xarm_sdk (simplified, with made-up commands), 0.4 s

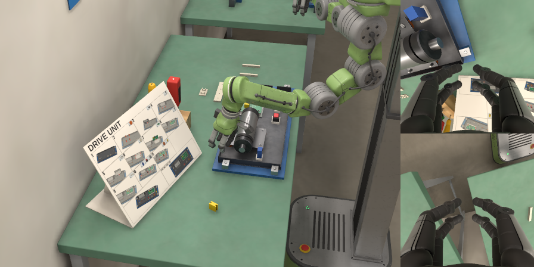R 278 -632 168, 0 0 -100, 24 97 0, 19, tips 18 -18 146, 18 18 147, -18 17 147, -18 -17 146. L 484 350 116, 21 -13 -97, 34 94 -5, 20, tips 18 18 147, 18 -18 147, -18 -18 146, -18 18 146. Base. Camera 247 1752 1246, 17 -78 -61, -98 -20 -2
right.set_servo_cartesian([278.3, -632.4, 168.4, 179.9, 0.0, 166.1])
right.set_gripper_position(131)
right.move_thumb(18.4, -17.6, 146.2)
right.move_index(18.4, 17.8, 146.6)
right.move_middle(-18.4, 17.0, 146.8)
right.move_ring(-18.4, -17.1, 146.2)
left.set_servo_cartesian([483.6, 350.2, 115.9, -176.8, 14.1, 160.7])
left.set_gripper_position(133)
left.move_thumb(18.2, 18.0, 146.5)
left.move_index(18.4, -17.7, 146.8)
left.move_middle(-18.4, -18.1, 146.4)
left.move_ring(-18.4, 17.9, 146.5)
base.move(0.0, 0.0, 0.0)

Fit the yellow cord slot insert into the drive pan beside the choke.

right.set_servo_cartesian([278.6, -632.2, 168.4, 179.9, 0.0, 166.1])
right.set_gripper_position(132)
right.move_thumb(18.3, -17.7, 146.2)
right.move_index(18.4, 17.9, 146.5)
right.move_middle(-18.4, 16.6, 146.7)
right.move_ring(-18.4, -16.7, 146.0)
left.set_servo_cartesian([485.5, 449.2, 96.8, -178.7, 15.9, 158.3])
left.set_gripper_position(135)
left.move_thumb(18.2, 18.1, 147.0)
left.move_index(18.4, -18.0, 146.9)
left.move_middle(-18.4, -17.9, 147.1)
left.move_ring(-18.4, 18.5, 147.2)
